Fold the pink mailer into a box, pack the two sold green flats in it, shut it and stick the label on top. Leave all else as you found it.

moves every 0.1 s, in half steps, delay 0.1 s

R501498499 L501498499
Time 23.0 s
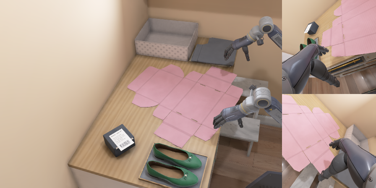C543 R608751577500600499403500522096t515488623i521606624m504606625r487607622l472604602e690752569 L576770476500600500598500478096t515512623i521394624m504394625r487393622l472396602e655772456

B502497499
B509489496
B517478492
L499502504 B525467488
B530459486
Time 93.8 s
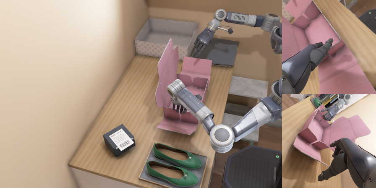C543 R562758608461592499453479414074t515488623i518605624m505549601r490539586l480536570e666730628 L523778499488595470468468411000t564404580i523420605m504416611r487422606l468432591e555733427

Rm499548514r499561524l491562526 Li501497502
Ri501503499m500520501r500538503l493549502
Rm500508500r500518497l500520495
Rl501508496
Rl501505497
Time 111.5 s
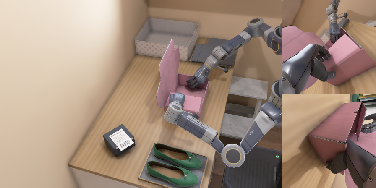C543 R547791576439571535466517407013t509532622i521559623m504561623r487563621l472565609e647735627 L522772514497590544468541414048t515484624i521418625m504423625r487423622l473421609e568756424

L504510505491500503500t500503500i501497501m500496500r500496500l500496500
L507524514475500509500t500501500m500499500r500499500l500499500
L508526516472500510500t500497500i500501500m500501500
L505518509475498509500t501492500i500505500m500503500
L503512503477498508500t501486498i499509499m500504500e483472500
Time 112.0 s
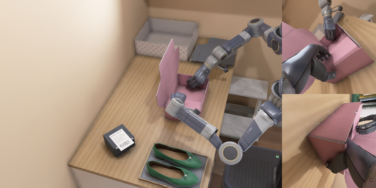C543 R547791576439571535466517407013t509532622i521559623m504561623r487563621l472565609e647735627 L523776516493595529467525409050t515484624i521416626m504422625r487421622l473419609e566754425

L503512501480500509500t501486498i500508499r500504500l500504500
L503514501481500513500t501494499i500502500m500502500
L504518501483500519500t501497500i500501500m500503500r500505500l500505500
L506520500489500523500t501497500i500501500m500503500
L506518498496500525500t501495500i500503500m500504500r500503500l500503500
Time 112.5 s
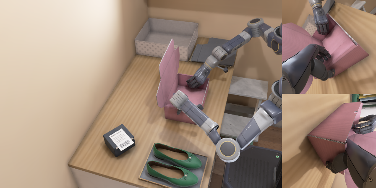C543 R547791576439571535466517407013t509532622i521559623m504561623r487563621l472565609e647735627 L523781515477597512465503406039t515477624i521423625m504425625r487426622l472424609e563748424

L505514496500500523500t501494499i500503500r500503500
L504514494502500523500t500493499i500504500l500502500
L505512496504500524500t500492499i500504500m500503500r500503500l500503500e524516479
L505510496507500525500t501492499i500505500e526518478
L505508496507500525500t501491499i500505500m500503500r500502500l500503500
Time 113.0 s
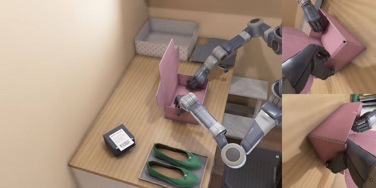C543 R547791576439571535466517407013t509532622i521559623m504561623r487563621l472565609e647735627 L523783514458590513466498406031t515473623i521426625m504429625r487430622l472428609e567752419

L505508496507500525500t502490498i500506499m500503500r500503500l500503500
L502510495508502523500t502489498i500506499m500504500
L500514494510502522500t502488497i500507499m500504499r500503500l500503500
L499518492510500522500t502487497i500507499m500504499
Rt501501499 L497520492510500522500t502487496i500507499m500504499r500503500l500503500
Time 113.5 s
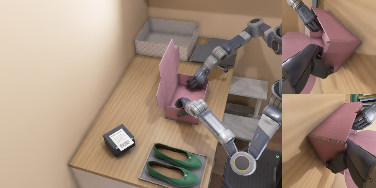C543 R547791576439571535466517407013t509532622i521559623m504561623r487563621l472565609e647735627 L522785513440577520466497406019t514467623i521432624m504434624r487434622l472432609e577759414

L498514494507502514500t502488497i500507499m500504500
Rt501501500 Lt503488496i500507498r500502500l500502500
L497508499501500502500t503487496i500508498m500505499r500502500l500502500
Lt503486495i500509497m500506498r500502500l500502500
Rt500502500 Lt503485495i500509498r500502500
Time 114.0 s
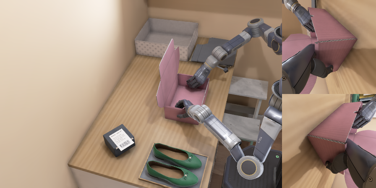C543 R547791576439571535466517407014t509532622i521559623m504561623r487563621l472565609e647735627 L522786512433570523465498406013t514463622i521435624m504437624r487437622l472435609e584764413

Lt504484494i500510498
L499508498t504483494m501506498
L499514498496500499500t504481493i499511497m501507498r500501500l500501500
L499520498494500500500
L502526499492500501500t506480492i500512496m500508497r500501500l501502500
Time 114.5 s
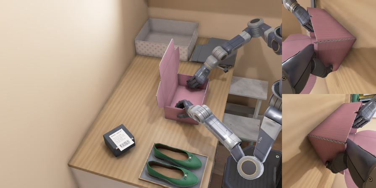C543 R547791576439571535466517407013t509532622i521559623m504561623r487563621l472565609e647735627 L522787512432570522465496406009t513462622i520437624m504439624r488439622l472437609e584763413

L502530499492500501500t506479491m500508497r500501500
L504534499t506477490i500510497m500506498r500501500
L508538497t506476489i500509497r500501500l500501500
Rt499501499 L508542497t507475489i499509497m500505499r500502500
L508546497t508474489i500510497l500502500
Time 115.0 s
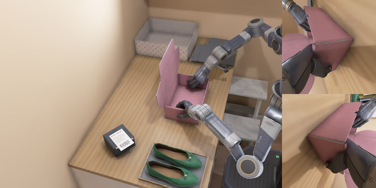C543 R547791576439571535466517407013t509532622i521559623m504561623r487563621l472565609e646736627 L522789512432571518467493406004t510461622i521442623m504442623r488440622l473439609e583763413

L508548497
Rt500501500 L508546497t509475489i500509497m501505498
Lt509478491i500507497m501504498
L506542498502506506500t505489497i500503499m500502500
Lt501500500i500499500m499500500l500499500
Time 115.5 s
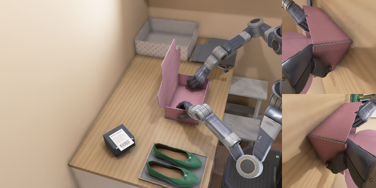C543 R547791576439571535466517407013t509532622i521559623m504561623r487563621l472565609e646736627 L523790512434573517468493405005t508462622i521442623m504442624r488442622l473440609e583764414

Lt500501500i500498500m499498500r500498500l500498500
Lt501499499
Li500500501m500498500
Li500503500
Ri500501500m500501500r500501500l500501500 Li500502500m500499500r500499500l500498500
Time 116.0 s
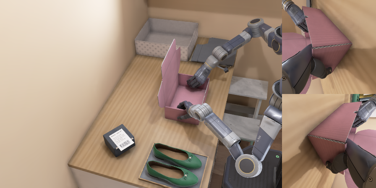C543 R547791576439571535466517408013t509532622i521559623m504561623r487563621l472565609e646736627 L524791512435575516467492406012t507468623i521442624m503440624r488440622l473438609e582764414

R497500503498500507500t503495502i500507502m500506502r500507500l500507500 L499526492499506515500t505502500i500496501m500495501r500493500l500492500
R489482506491500510500t506495503i500506502m500505502r500505500l500505500 L501516491488506519500t508504500i500493501m500494501
R488460508487500511500t507489503i500510502m500509502r500508500l500508500 L502512493490506519500t509506501i500492501m501495501
R496440506484500510500t505495502i500504501m500503501r500502500l500501500 L502510493t507505502i500495501m501497501
R502426499486500509500t501491500i500510500m500509500r500507500l500508500e518462509 Lt505504502
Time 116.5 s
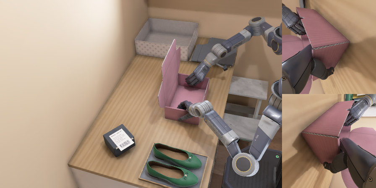C543 R545785577436571530465508407029t515524625i521568625m504569625r487571621l472573609e649734628 L524791512433573511466483408022t515472623i521436625m504435625r487433622l473431610e580762415

R502422499489500506500i500508500m500507500r500506500l500506500e513460508 L502512495503502509500
R502428495486506503500t499494499m500507500r500506500l500507500e508466506
R507442489480516498500t500488499i500512500m500512500r500512500l500511500 Lt500499500e514508493
R509450484475524496500t500481500i500518500m500518500r500517500l501514499 Lt499499500
R507452485475526496500t500479501i500524500m500523501r500521501l501518495 Lt498498500
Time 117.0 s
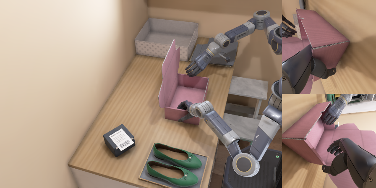C543 R547767576437574524458493410054t515512624i521582625m504582625r487582622l472585609e653725630 L524791511432572512465483408027t519476625i521434625m504434625r487433622l473430610e580762414

R505452483476524498500t500482500i500518500m500520500r500521500l501513495 Lt498498499
R504452482476524498500t500487498m500513500l500508496 Lt498498499
R502450480476526498500i500504499l499507497 Lt498498499
R497450480477526500500l499505497
R495452479475524500500m500501500
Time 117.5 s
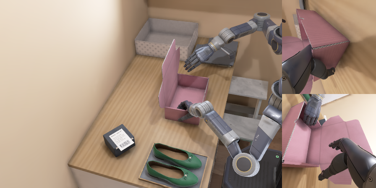C543 R548753571444580520438475426096t515489623i521604625m504606625r487606622l473601604e652727629 L524791511432572512465483408025t516473624i521434625m504434625r487433622l473430610e580761414

R495452479475526500500
R492450477477526502500
R488450477478526504500l500501500e454502491
R485452476478526504500e450498490
R485452476478526504500e447496489 Lt500499501
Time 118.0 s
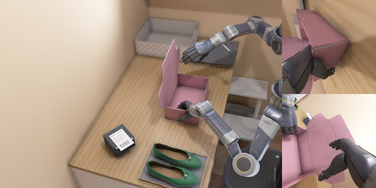C543 R545740565447584515423460451096t515488623i521606624m504606625r487607622l472605602e643730627 L524791511432572512465483408025t515473624i521434625m504434625r487433622l473430610e580761414

R482452474477526506500e444494486
R478452474479528505500e433490479
R476452473479528505500e430486476
R474452473479528507500
R472452474480528509500
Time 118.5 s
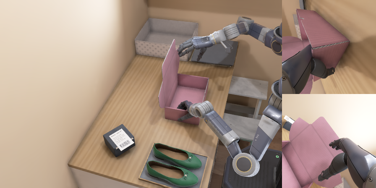C543 R539727559447584510416449481096t515488623i521606624m504606625r487607622l472605602e627728623 L524791511432572512465483408024t515473625i521434625m504434625r487433622l473430610e580761414

R469452471482528509500 Lt500499499
R467452471482528509500
R466452470482528510500
R475466477488520508500
R490484489495510504500
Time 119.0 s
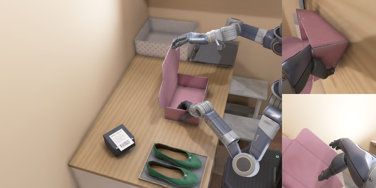C543 R530714551442581510420441512096t515488623i521606624m504606625r487607622l472605602e608721611 L524791511432572512465483408024t515472624i521434625m504434625r487433622l473430610e580761414

Re497492497 Lt499500500
hold
Lt500501500
R482508504500498494500
R452518513498500488500
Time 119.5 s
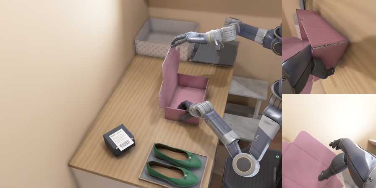C543 R529714551442581511420441515096t515488623i521606624m504606625r487607622l472605602e605719609 L524791511432572512465483408025t514473624i521434625m504434625r487433622l473430610e580761414

R433522519496502482500e487498488
R431524520497500480500
R433524519498500482500
R433524519496502482500 Lt500499501
R446526515496500482500
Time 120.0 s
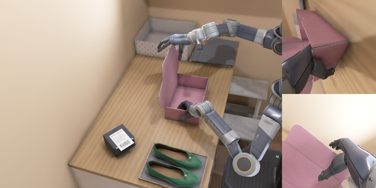C543 R511721556457590509412457517096t515488623i521606624m504606625r487607622l472605602e601719605 L524791511432572512465483408025t515474624i521434625m504434625r487433622l473430610e580761414

R469530509497500484500
R485532505497500484500
R489534506496500482500e492500490 Lt501499500
R492528503499500496500e500506500 Lt501499499
R496518499503500516500
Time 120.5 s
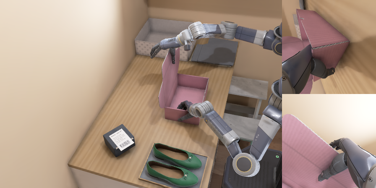C543 R504730559472596505406472519096t515488623i521606624m504606625r487607622l472605602e597719600 L524791511432572512465483408025t515474625i521434625m504434625r487433622l473430610e580761414

R501508497507500525500
R509502497505500526500
R511504496504500522500
R511506494504500522500
R509508495502500523500t500502501
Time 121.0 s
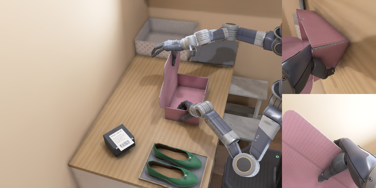C543 R505729558452587511415451516096t515486622i521606624m504606625r487607622l472605602e601725605 L524791511432572512465483408024t515473624i521434625m504434625r487433622l473430610e580761414

R509510495501500521500t501503501
R508510497501502521500
R505512496502502523500t501505502e516530509
R511516494502500525500 Lt499500500
R520520491502500529500t502506502
